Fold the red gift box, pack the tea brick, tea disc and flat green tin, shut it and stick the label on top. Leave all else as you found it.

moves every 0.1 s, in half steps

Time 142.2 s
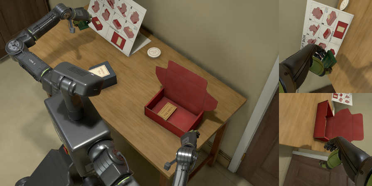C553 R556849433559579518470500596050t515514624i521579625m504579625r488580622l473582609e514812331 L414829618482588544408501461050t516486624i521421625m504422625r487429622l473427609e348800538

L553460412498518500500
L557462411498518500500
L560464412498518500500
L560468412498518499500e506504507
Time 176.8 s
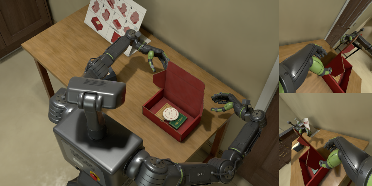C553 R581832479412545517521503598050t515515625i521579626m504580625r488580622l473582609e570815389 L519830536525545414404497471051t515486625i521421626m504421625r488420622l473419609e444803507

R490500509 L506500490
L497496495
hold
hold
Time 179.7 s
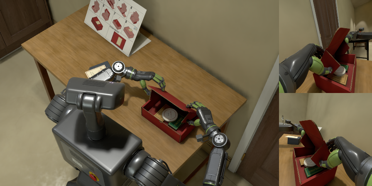C553 R552843471447566553501438578049t516515624i521580626m504579625r488579622l473581609e554839359 L514841505557566451422562494050t516485625i521420625m504422625r488421622l473419609e408837489

R498512476509486469500e505494487 L477512497531514493500t499498499
R501512479503484467500i499497500 L478510501533516499500t499497499i500504500
R500510484500482465500i499496499 L482510500533518501500i500505500
R499510486500484465500 L485512499533516503500t499500500
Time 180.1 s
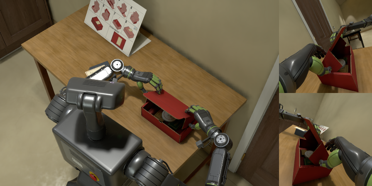C553 R552846468458575550479438576049t516516624i521580626m504579625r488579622l473581609e556837357 L510844506553575460424562516047t515483624i521420626m504422625r488421622l473419609e406836491

R501512485503486467500t499500500i500495499 L485514499535514502500t500501500
R499514486503488467500t499499500 L485514497535514500500t500502500i501505499
R495516487504490464500 L487514497534512498500
R495520489508492465500 L488520494535508492500e481498496
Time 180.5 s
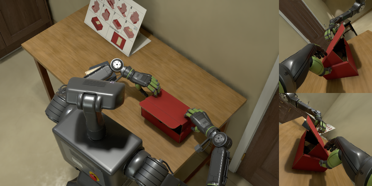C553 R553850465477584549454446570048t515515624i520578625m504579625r488579622l473581609e557835356 L507848507550584479427554542047t515485624i521423625m504422625r488421622l473419609e405834492

R493524489513496468500 L488524493534504488500i500503500
R493528489520498471500 L490530492531502483500i500502500
R494530491523500474500 L490530494528500479500
R495520495517500484500i501498501 L495520495517500486500
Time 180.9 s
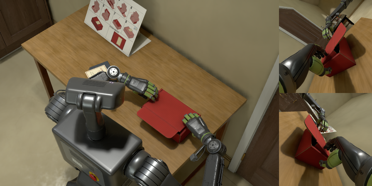C553 R553856463493579560442447562048t515515624i520577625m504579625r488579622l473581609e553838350 L505854506561580497434552554048t515485624i521423625m504422625r488421622l473419609e399837487

hold
Li500501500
Ri501499500
Li499500500
Ri500500499 Li499499500
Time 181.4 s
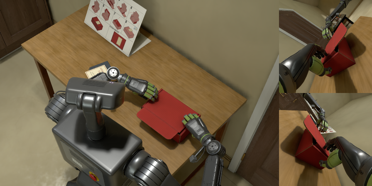C553 R553856463493579561442447561048t515515624i521577625m504579625r488579622l473581609e551838350 L506854506561579497435552555047t515485624i521424625m504422625r488421622l473419609e399838486

hold
L500498500i500498500
Ri500500501
hold
Ri500501501
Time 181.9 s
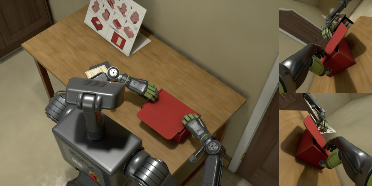C553 R553856463493579561441447561048t515515624i521578626m504579625r488579622l473581609e551838350 L506854506561579497435552555048t515485624i521422625m504422625r488421622l473419609e399838486

L500498498500500498500
R501484498t500488500i500513499m500511500r500511500l500511499 L496482501t500512500i500488500m500488500r500488500l500492500
R506460492t500479500i500526498m500521500r500520500l500518496 L491456506t500523500i500477500m500476500r500477500l500483496
R512442491i500527497 L489434507500498502500t500525499i500475499m500474500r500475500l500482494
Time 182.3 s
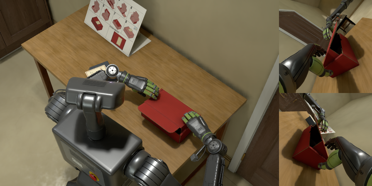C553 R553852463493579561441447561070t515505625i521591626m504589626r488589622l472592608e553837349 L505850507562579497435553555071t515496625i521410626m504410626r488409622l473409609e398837487

R515434494498500500500i500516498r500511499 L492424502499494504500l499486493
R527442512494498499500i500500501 L503424485496488507500l499492496
R546452539489494496500i500494502 L516428463492478510500
R555466561487492495500i500493502 L528436451489470515500r500499500
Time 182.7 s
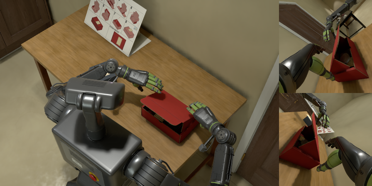C553 R562840468493582556439452563091t515494624i521601625m504600625r487600621l473599605e561831356 L507833502556583502425550543096t515512623i521394624m504394626r488394622l472396603e396831492

R554474576485492495500 L532440445489468515500
R534488585482494494500i500499500 L530442442489468515500
R505500591482494494500 L529442440487468515500
R480510593482492494500 L527452440487468515500
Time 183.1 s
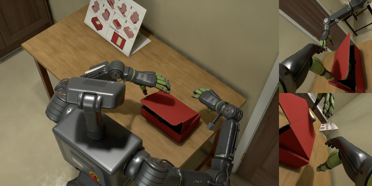C553 R567839487493589544434463565090t515494624i521599626m504600625r487600621l473599605e566825381 L514821490544589507412542519096t515512623i521394624m504394626r488393622l472396602e405828497

R472516591482492494500 L522468435489468515500
R471528577484494493500 L517482430489468515500
R472544556486494493500 L513494425489468515500
R475558534487494495500 L513504423490468517500
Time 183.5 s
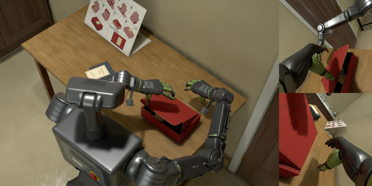C553 R562847502494595532429474565090t515494624i521599626m504600625r487600621l473599605e563819401 L517819475532594508406532493096t515512623i521394624m504394626r488393622l472396602e425830497

R479566515487496495500 L514508427490468517500
R481568506488496494500 L515522441490468517500
R481568505489496496500 L516546461491470514500
R484550504491496498500 L510546481494478512500e518512481
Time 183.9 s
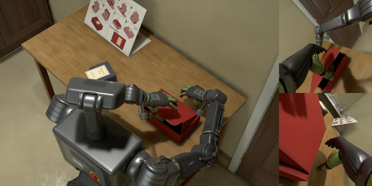C553 R558862503496597522426482565090t515494624i521599626m504600625r487600621l473599605e558821408 L520827464519598507407520470096t515512623i521394624m504394626r488393622l472396602e441833489

R490524502 L503524493497490505500e505502497
Le499498502
L498498499500500500500
hold
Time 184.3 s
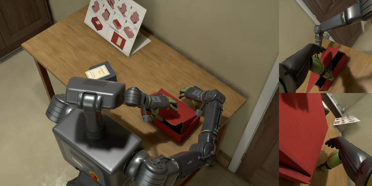C553 R557864503496598522426483564090t515494624i521599626m504600625r487600621l473599605e556821409 L520828464518598507408519467096t515512623i521394624m504394626r488393622l472396602e442833489

hold
R494502493 L509500512499500504500
R489506488 L520502526496502509500e508478519
R486508485 L525504527496502509500e508472525
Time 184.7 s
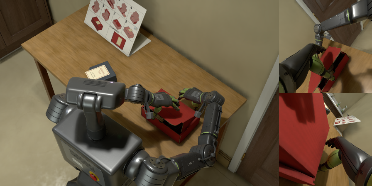C553 R556865502496598522426483565090t515494624i521599626m504600625r487600621l473599605e556822408 L523829468513599505407514467096t515512623i521394624m504394626r488393622l472396602e443831491

R489508486 L519506520497500507500e505476519
R492504492 L511516510e496492507
L503528505500500502500
L499534504
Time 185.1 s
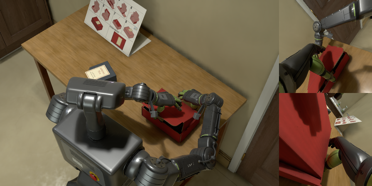C553 R555866500496598522426483565090t515494624i520599626m504600625r487600621l473599605e557824406 L525833470510599504406511467096t517516622i521394624m504394626r488393622l472396602e443829493

R498498499 L501536504
L501538506501500496500t496494502
L502536510502500491500t495490503
Ri503500500 L505534511504500489500t493486505
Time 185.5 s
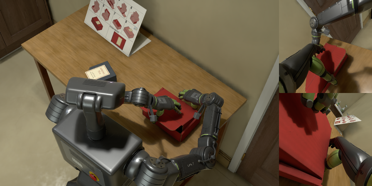C553 R556866501496598521427483566090t514494624i518599625m504600625r487600621l473599605e557823406 L526841470513599504407514467096t521523619i521394624m504394626r488393622l472396602e438832491

L509532514506500488500t492482506
L516526523506500488500t489481506
Rt503500500 L522520534506500488500t487476507
Ri507502500 L531518544506500488500t485471509
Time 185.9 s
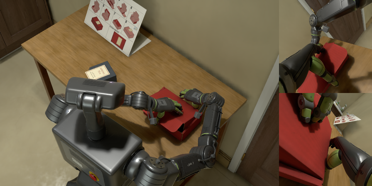C553 R557866501496598521427483566089t512494624i516598625m504600625r487600621l473599605e557823407 L529845473520598507408521467096t521524618i520392623m504393625r488393622l472396602e433835490

Rt505500501 L534518548506502488500t484468509
Rt504500500i506502499 L521524528501502504500t487472506
Rt503500500i506501499 L509524512496502517500i501506502
Rt501501500i503500500 L505520503491502525500i501508503m500503500
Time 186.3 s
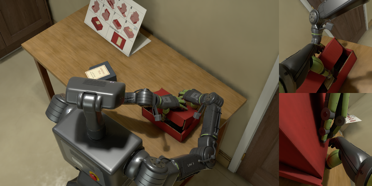C553 R555866501496598521426483565089t517495625i523598625m504600625r487600621l473599605e557823406 L534849479517598506407518467094t509499626i520390622m504392625r488393622l472396602e434835490

Rt499506501i500498501m500498500 L502520500490502529500t497495500
Rt499509501i498496501m500497500 L497518497492502527500t499499500i501509504m501504501
Rt499506501i499497501m500498500 L492522494493502524500t501501500i502511505
Rt500501500i500499500 L491522490493500522500t501502500i502513505m501506502
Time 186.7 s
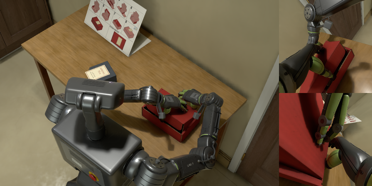C553 R555866501496598521426483565081t515501626i520596626m504597625r487600621l473599605e557823406 L533849478507600502406507466096t512505625i520388622m503389624r488393622l472396602e439832491

Rt500497500i501501500m500501500 L489524488493502522500t500501500i502514505m502508503
Rt500496500 L487522487492504520500t499499500i502515505m502510503
Ri501501500 L487518487494504520500t498498500i502514505m502511503
Ri501501500 L489510488495502515500m501509502
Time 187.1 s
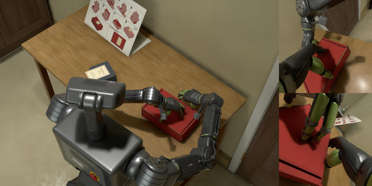C553 R555866501496598521426483565086t515497625i520598626m504598625r487600621l473599605e557824406 L531853476497600499406497467092t512506624i523403627m505395626r488393622l472396602e442832490

Rt500501500i501500500 L489506488t502505499i499496499
Rt501505500i500497500m500499500 L492504492497500507500t503506499i499492498m501505501
Rt501507501i500496501 L495506495i499492497m501504500
Rt500504500
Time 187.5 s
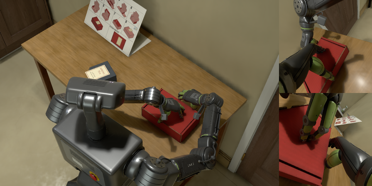C553 R555866500496598522426483565079t515502626i520595626m504597625r487600621l473599605e557824406 L530853475495600499406495466096t515512623i521398625m504395625r488393622l472396602e443831490

Rt500499500i501500500 L495506497
Rt500497500i501501500m500501500
Rt500496499i501502499 Lm500503501
Rt500497499i500502500
Rt500497499i500502500
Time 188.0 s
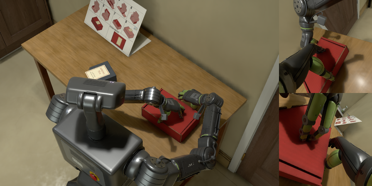C553 R555866500496598522426483565084t515499625i520597626m504598625r487600621l473599605e557824406 L530853475494600499406494466096t515512623i521399626m504395625r488393622l472396602e443831490

Lm500503501
Rt500498500 Lm500502501
hold
Rm500501500
R500494500t501511501i500493500m500496500r500492500l500494503 L496490499t500489501i500509499m500513500r500512500l500509505
R503488503t501529501i500484501m500491500 L496462499
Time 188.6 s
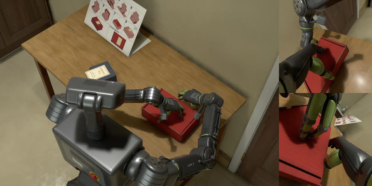C553 R555866501496598521426483565078t515502626i520593626m504596625r488596621l473596606e557824406 L530851475493600498406493467088t515506624i521404626m504402626r488400622l472400605e443831490

R506482507t502545496i500476500m500486500 L497436503t500486501i500510500m500511500r500511500l500509504e521470518
R506480509t503542491i500477498m500487499r500496500l500497501 L492426510500500498500t500488500i500510500m500512500r500511500l501509503
R506478509t499483499i501506499m500497500r500495500l500496501 L478430530503500493500t500487500i500513500m500512500r500511500l500508502
R506478507t498479502i501503499m500490500r500488500l500490501 L459440555507498486500t500488500m500512500r500511500l500517502
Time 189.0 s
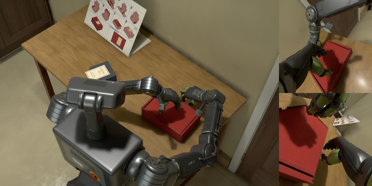C553 R557862503496598522426482565038t516528624i521579626m504584625r488589621l473590608e557821408 L527836479497600499406497466058t515491624i521418626m504417625r488414622l472412609e445825495

R507474503t498488503i501494500m500488501r500488500l500485501 L442454571508498482500t500489500i500511500m500512500r500511500
R503470497t500503499i500488499m500488500r500488500l500487500 L429464574508498480500t500490500i500511500m500512500r500512500l500512500
R503466493t500504499i500494500m500495500r500489500l500491500 L422470571508498480500t500491500i500505500m500505500r500512500l500503499
R504466491t502522494i499490497m500493498r500489500l500492500 L417476566508498482500t500501500i500502500m500501500r500506500l500504500
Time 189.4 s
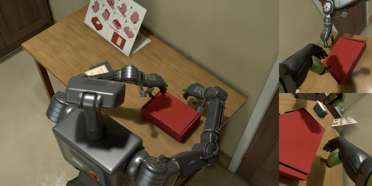C553 R558857503496598522426483565032t515523624i521570625m504572626r488575622l473576609e559819408 L514829494511599505407512465037t515480624i521429625m504429625r488427622l472426609e424824501

R504466491t500502500i500497500m500495500r500496500l500495500 L414482561508498482500t501491498i500507499m500504499r500504500l500502500
R506466492t500500501m500496500r500496500l500496500e514484497 L411486558508496480500t500497500i500503500m500503500
R506466492t500506498i500495499m500496499 L408492554508496480500t501486498i500507499m500504499
R504468493t499497501i500501500m500499500 L411496549506498482500t499500500i500498500m500500501
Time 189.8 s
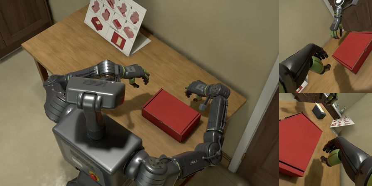C553 R560849501496598522426483565016t516534623i521563624m504566624r488568622l473570609e562816407 L493826509527596512411530464024t516471623i521434625m504431625r488430622l472428609e394822499

R503478495 L447496527504498491500t499502500
Rm500502501 L485498508t499505501m500499500
L504500499500500500500
R501500498
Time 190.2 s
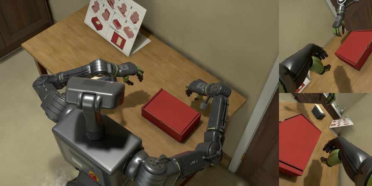C553 R560847501496598522426483565025t514527624i521567625m504567625r488568622l473570609e562815407 L489826511530595513412532465030t515475624i521431625m504431625r488430622l472428609e383818496

hold
hold
R500484492498500499500 L459502509503498493500
R503470487496500499500 L423508524505496487500e381426458
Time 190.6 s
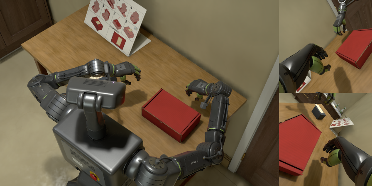C553 R561845500496598520426484565025t514527624i521567625m504567625r488568622l473570609e562815407 L483827513533593515414536464030t515475624i521431625m504431625r488430622l472428609e377816494

R501470487496500499500 L426508519507498486500e390408460
R500480490 L449504512504500491500e430424473
R503488493498500500500 L465504510503500493500
R505486495498500500500 L469504509503498493500e466458477
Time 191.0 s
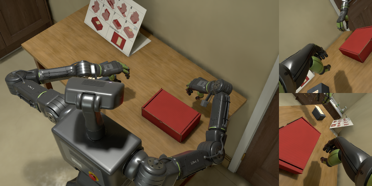C553 R561841499497598518426485565025t514527624i521567625m504567625r488568622l473570609e564813406 L472828517539590518417543465030t515475624i521431625m504431625r488430622l472428609e359799487

R503486493498500500500 L469502507503500493500e470482470
R502484491498500499500 L463504507503500493500e472512457
R504484483496500499500 L443506513504498491500e465538430
R505486476496500499500 L426508519506498488500e461540412
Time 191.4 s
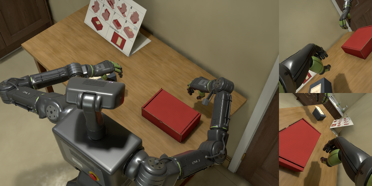C553 R562838496497599516426488566025t514527624i521567625m504567625r488568622l473570609e565811406 L463829520546587520420550466030t515475624i521431625m504431625r488430622l472428609e352801477

R506488472496500499500 L419510523507498486500e464520414
R507492470494500499500 L420510525507496488500e476532415
R511492469494500499500 L420510525507496488500e496566411
R511494467494500499500 L417512523509498484500e516588410
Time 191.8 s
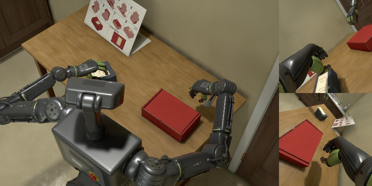C553 R563837490498599512425491566025t514527624i521567625m504567625r488568622l473570609e567811402 L445832526554580526427560467030t515475624i521431625m504431625r488430622l472428609e347810456

R510494465494500499500 L411514525508500482500
R512492462494498499500 L407516524508500482500
R512494462494500499500 L405518524508498482500
R510496465494500499500 L405520524509498484500e535546475
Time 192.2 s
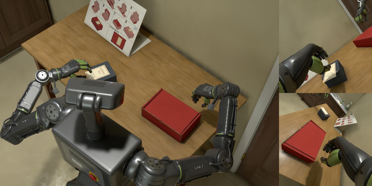C553 R566836482499600507425494566025t514527624i521567625m504567625r488568622l473570609e570811397 L424835532565570531437572470030t515475624i521431625m504431625r488430622l472428609e355828442

R510498465494500499500 L408526521509500484500e529534491
R507500470496500499500 L418542517509498484500e531534499
R507504476496500499500 L438556514509498484500e535534508
R507504478496498499500 L479560515506500488500
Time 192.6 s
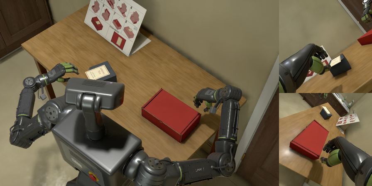C553 R567836476499600503425497566025t514527624i521567625m504567625r488568622l473570609e571811393 L409845536573558537448581474030t515475624i521431625m504431625r488430622l472428609e363836441

R509506475496500499500 L515558519501500496500
R509506475496500499500 L533550519500500500500
R507504478496500499500 L536540514
L522522507
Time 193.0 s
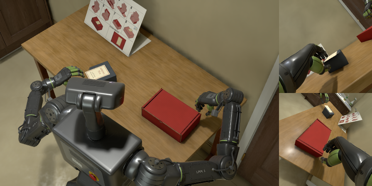C553 R569838472500600500425500566025t514527624i521567625m504567625r488568622l473570609e572811390 L415856540574557536449582474030t515475624i521431625m504431625r488430622l472428609e370841445

hold
hold
L500496498
L504496499
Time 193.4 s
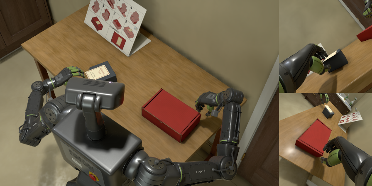C553 R569838472500600500425500566025t514527624i521567625m504567625r488568622l473570609e572811390 L415856541573557537449582474030t515475624i521431625m504431625r488430622l472428609e370842446

L515494505
L527494508
L531494511
L529496512e505502513
